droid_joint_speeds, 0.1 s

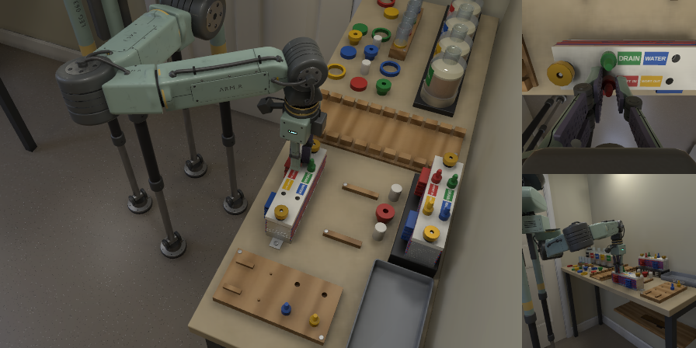R joints 69 99 -80 128 103 -92 34, 594 -22 93, 1 0 -100, 44 -90 0, 16. Torso joints 593. Base. Camera 1058 -512 889, -48 40 -78, 65 76 -1

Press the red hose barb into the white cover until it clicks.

[0.01, 0.07, 0.03, -0.01, 0.08, 0.01, -0.01, 0.78, 0.008, 0.000, 0.000, 0.00]
